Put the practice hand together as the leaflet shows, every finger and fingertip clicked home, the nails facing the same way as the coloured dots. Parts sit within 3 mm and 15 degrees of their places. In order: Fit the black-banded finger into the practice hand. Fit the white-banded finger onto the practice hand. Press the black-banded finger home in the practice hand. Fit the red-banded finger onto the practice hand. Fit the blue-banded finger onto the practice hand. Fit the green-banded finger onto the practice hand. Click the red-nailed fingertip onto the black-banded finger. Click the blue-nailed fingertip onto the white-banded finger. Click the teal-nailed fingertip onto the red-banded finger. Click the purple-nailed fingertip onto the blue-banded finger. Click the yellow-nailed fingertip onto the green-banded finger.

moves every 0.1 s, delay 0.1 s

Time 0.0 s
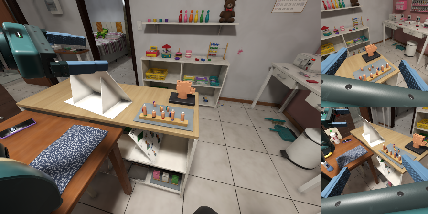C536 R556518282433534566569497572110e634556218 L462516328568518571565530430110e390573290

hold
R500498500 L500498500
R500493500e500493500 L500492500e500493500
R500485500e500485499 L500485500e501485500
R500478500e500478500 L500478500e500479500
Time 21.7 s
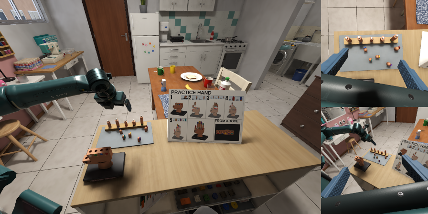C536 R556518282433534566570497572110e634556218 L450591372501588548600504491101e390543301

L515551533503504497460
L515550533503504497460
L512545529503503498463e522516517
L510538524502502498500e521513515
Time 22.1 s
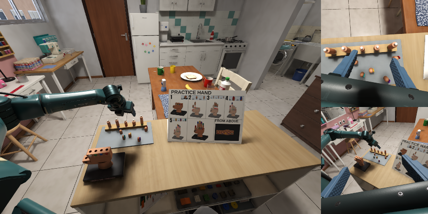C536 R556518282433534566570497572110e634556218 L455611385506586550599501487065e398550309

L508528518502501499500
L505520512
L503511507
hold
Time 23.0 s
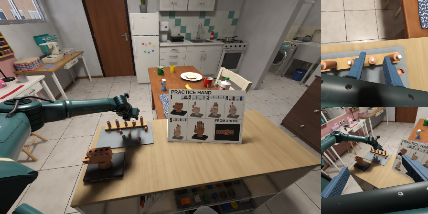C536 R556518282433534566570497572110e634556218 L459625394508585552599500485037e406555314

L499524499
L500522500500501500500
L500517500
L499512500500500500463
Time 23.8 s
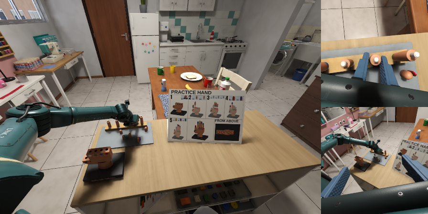C536 R556518282433534566569497572110e634556218 L459636394509585552599499484021e408560314

L500500500
L500497500
L500483500
L498467498500501500500
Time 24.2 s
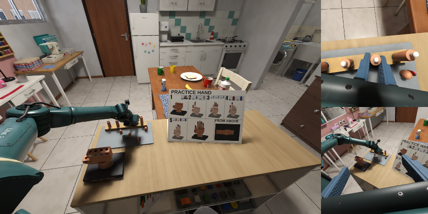C536 R556518282433534566569497572110e634556218 L459636394509585552599499484019e408560314

L488458485500507500500
L476459470499514500500
L467465459499521500500
L464472453499525499500
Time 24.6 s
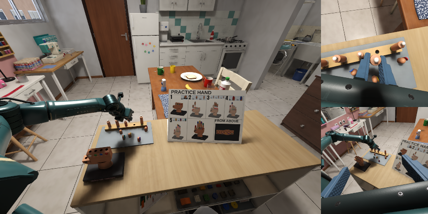C536 R556518282433534566569497572110e634556218 L452619386516585550596499471019e397553308

L462478450500528499500
L462480448500530499500
L461481447499532500500
L460482447499533500500
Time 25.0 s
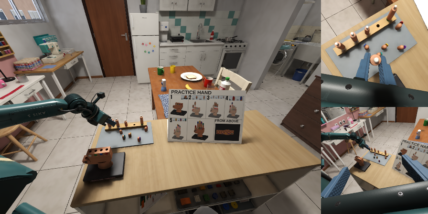C536 R556518282433534566569497572110e634556218 L437609365534584541577500436019e379545286

L460482447499532500500e483491448
L460482447500530499500e487496450
L460483447499528499500
L460484449499525499500
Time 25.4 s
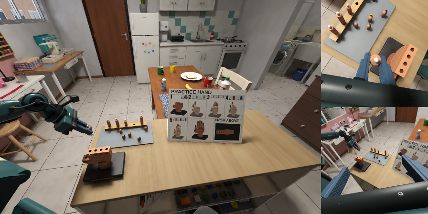C536 R556518282433534566569497572110e634555218 L421601343548585523542501409019e372541263

L462488453499520500500
L468492460500515500500e500499469
L477500472e501500479
L485507483499503500500e500502487
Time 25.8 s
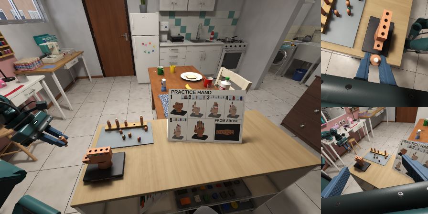C536 R556518282433534566569497572110e634555218 L406597325552585510518501402019e371539247

L493507492e501501495
hold
hold
hold
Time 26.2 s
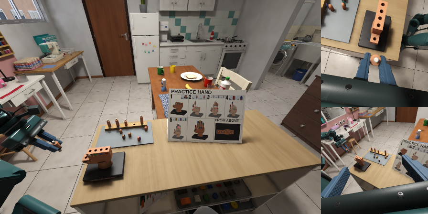C536 R556517282433534566569497572110e634555218 L404599322552585509517500401019e371539244

L515508503
L530517505
L539524506
L538527506501500500500
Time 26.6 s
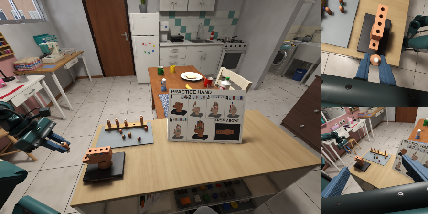C536 R556517282433534566570497572110e634555218 L412603324552585509517500401019e371539246

L527526504
L514522502
L504513501
hold
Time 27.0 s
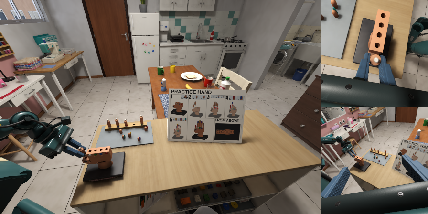C536 R556517282433534566570497572110e634555218 L422613325552585509517501401019e371539254

hold
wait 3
L501501500
L501502500
L501504500
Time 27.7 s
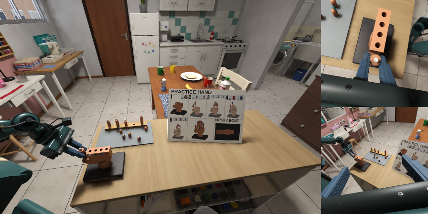C536 R556517282433534566569497572110e634555218 L422614325552585510517501401019e371539254

L500505500
L500506500
L500506500
L500506500
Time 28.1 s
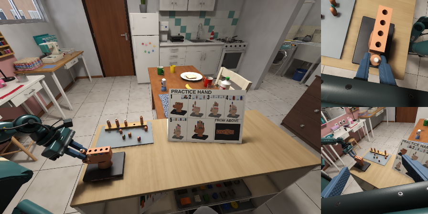C536 R556517282433534566569497572110e634555218 L422616325552585510517501401019e371540255

L500506500
L500506500
L500505500
L500505500
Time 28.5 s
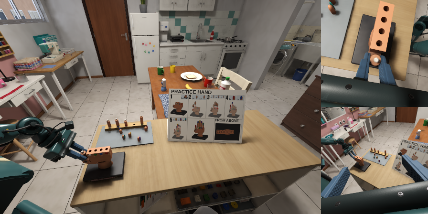C536 R556517282433534566569497572110e634555218 L422619325552585510517501401019e371540256

L500506500
L500508500
L500510500
L500501501500500500500
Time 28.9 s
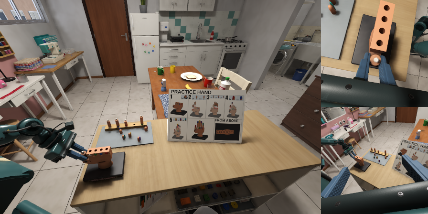C536 R556518282433534566569497572110e634555218 L421619326552585510517501401019e371540257

L499500500
hold
hold
hold
hold
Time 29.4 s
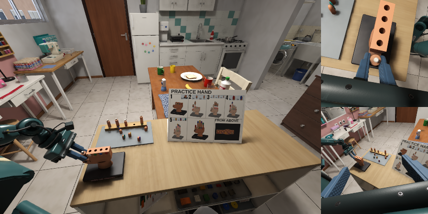C536 R556517282433534566569497572110e634555218 L422619326552585510517501401019e371540257

L500499500
L500498500
hold
hold
L500500500
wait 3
L500500500500500500510
hold
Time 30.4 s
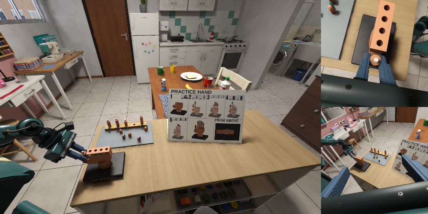C536 R556517282433534566569497572110e634555218 L422619326552585510517501401019e371540257

hold
hold
L500499500
L500486501
L500471505500498500500
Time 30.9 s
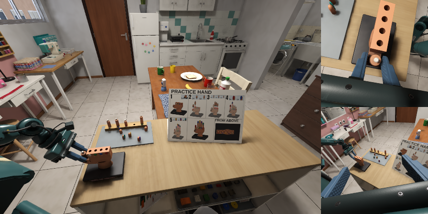C536 R556517282433534566569497572110e634555218 L422618326552585510517501401029e371539256

L500463521499490501500
L501465540499481501500
L502479558500472500500
L502496564500465500505
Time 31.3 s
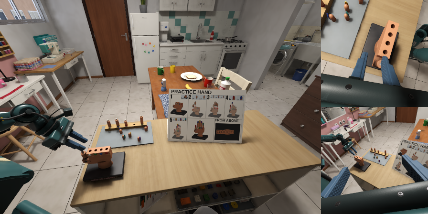C536 R556517282433534566569497572110e634555218 L422604337549585519535500406029e371539260

L501509566500461500500
L500514565500460500500
L500518563500461501500
L500521561501463501500
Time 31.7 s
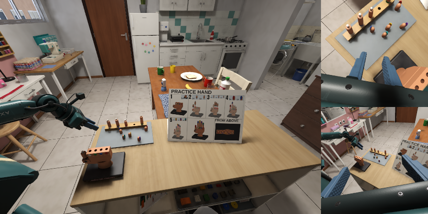C536 R556517282433534566570497572110e634555218 L422607360536585538574499433034e374542273

L500521554501470501500
L499521546501477500500e521511538
L499519532500486501500
L500517520500493501500
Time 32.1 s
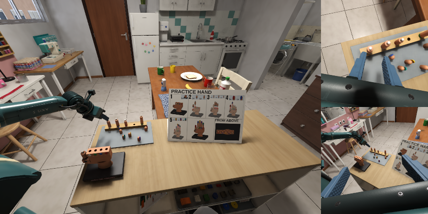C536 R556517282433534566570497572110e634555218 L422615383517586549595498470034e382547291

L500512509
L499506503
hold
hold
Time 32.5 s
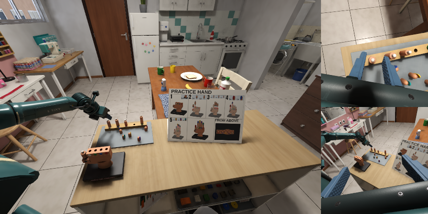C536 R556517282433534566570497572110e634555218 L422620388513586550597499476034e386549296

L500510500501500500500
L499520500
L499525500
L500522500501500501500
